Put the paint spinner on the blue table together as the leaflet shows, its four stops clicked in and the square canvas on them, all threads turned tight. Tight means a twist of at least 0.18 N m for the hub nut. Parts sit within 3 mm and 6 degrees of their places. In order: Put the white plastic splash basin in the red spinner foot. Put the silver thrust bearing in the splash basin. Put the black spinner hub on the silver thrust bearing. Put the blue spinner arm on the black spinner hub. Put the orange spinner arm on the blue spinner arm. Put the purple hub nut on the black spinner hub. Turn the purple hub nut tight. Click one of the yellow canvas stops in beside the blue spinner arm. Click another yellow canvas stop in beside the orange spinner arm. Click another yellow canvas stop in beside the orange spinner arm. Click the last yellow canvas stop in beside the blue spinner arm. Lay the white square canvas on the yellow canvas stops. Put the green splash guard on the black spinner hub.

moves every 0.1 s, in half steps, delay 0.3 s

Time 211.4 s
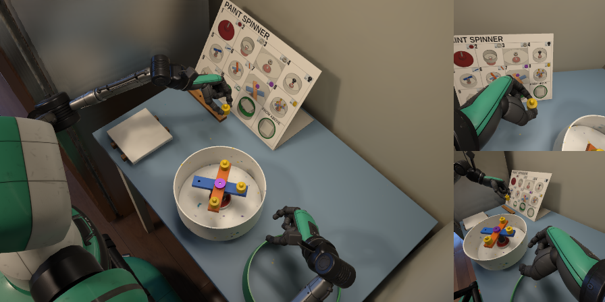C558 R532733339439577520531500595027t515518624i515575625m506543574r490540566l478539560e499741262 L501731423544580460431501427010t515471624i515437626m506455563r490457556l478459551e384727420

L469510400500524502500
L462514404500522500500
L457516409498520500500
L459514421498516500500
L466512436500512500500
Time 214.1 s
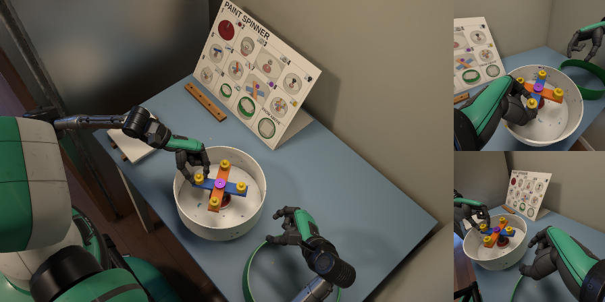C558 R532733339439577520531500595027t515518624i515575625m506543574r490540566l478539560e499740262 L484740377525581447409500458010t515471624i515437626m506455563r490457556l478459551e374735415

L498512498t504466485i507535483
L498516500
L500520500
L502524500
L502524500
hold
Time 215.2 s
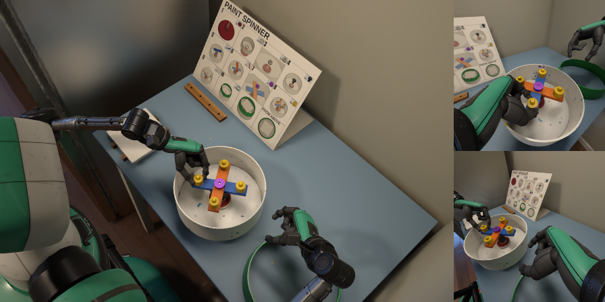C558 R531733339439577520532500595027t515518624i515575625m506543574r490540566l478539560e499741262 L484742377526581447409501458010t517471624i516438625m506455563r490457556l478459551e373734415

hold
L498494500
hold
hold
hold
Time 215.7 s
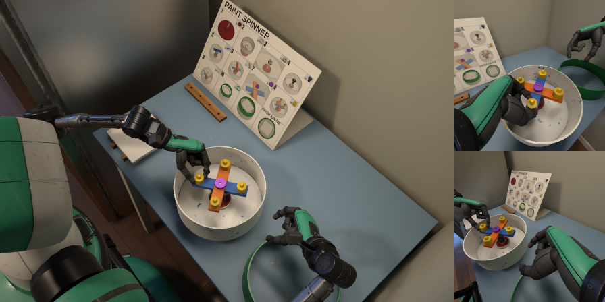C558 R532733339439577520532500595027t515518624i515575625m506543574r490540566l478539560e500741262 L484740377525581447409500457009t516471624i515437625m506455563r490457556l478459551e374734415

L498504500t502482495i503519494
L498508500t500501500i500501500
L498508500i500499500
L498502500t500501500i500499500
L498490500t500501500i500498500
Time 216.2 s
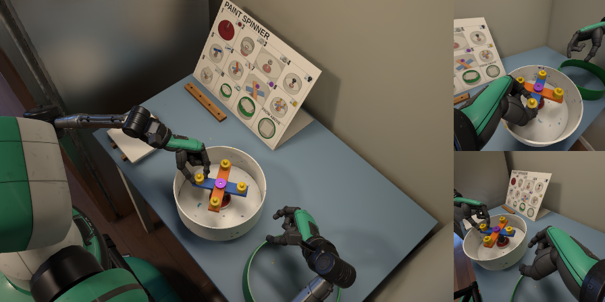C558 R532733339439577520531500595027t515518624i515575625m506543574r490540566l478539560e499740262 L484740377525581447409500458011t516472624i515436626m506455563r490457556l478459551e374734415

L500476500t500502500i500498500
L500466498t500507500i500492499m500501504r500502504l500500502
L500462500r500501504l500501503
L500470500t500504500m500500506r500502507l501502506
L500480500m500500506
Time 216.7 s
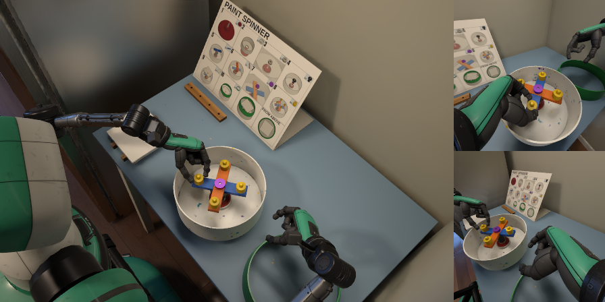C558 R532733339439577520531500595027t515518624i515575625m506543574r490540566l478539560e499741262 L484736377525581447409500457017t516476624i515432626m506456563r490458557l478459551e375733416

L500490498m500500506r500500503l500500503
Lm500500505r500500502l500500502
Lr500500502l500500502
L500500500
Lr500500501
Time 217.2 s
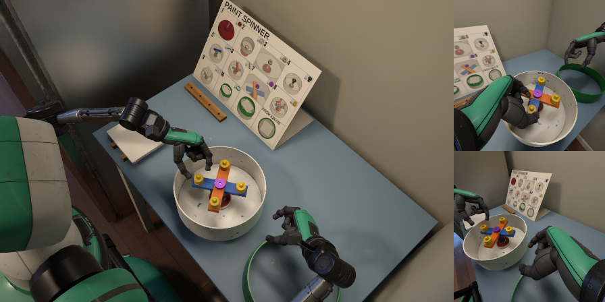C558 R532733339439577520531500595027t515518624i515575625m506543574r490540566l478539560e499741262 L484732377525581447410500457024t516480624i515426625m506456573r490459564l478460558e377732417

hold
R500494500 L500496500
R498482498e502478489 L500482500502500498500e499488494
R498468498e501458484 L498466500e496472491
R498454498e501444485 L498454498e498460488
R498448498e502444489 L498448498e504458489
R500448500e500446492 L500450500e502458491
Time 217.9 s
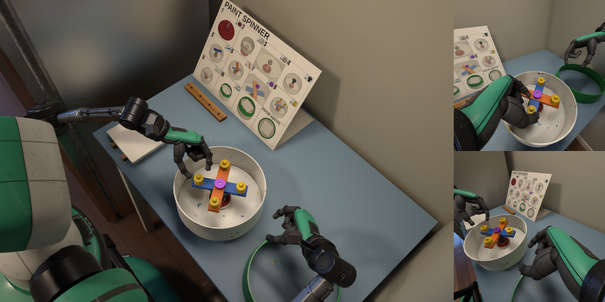C558 R532730339439577520532500595027t515518624i515575625m506543574r490540566l478539560e500736260 L484729377525581448409501458024t516480624i515426625m506456574r490459565l478461559e377729416

R502458500e499450494 L500458500e500460492
R502462500e497454495 L500464500e498462492
R500462500e497454495 L500460500e498462492
R498460500e497452495 L500460500e498460492
R500460500e497452495 L500460500e498458492
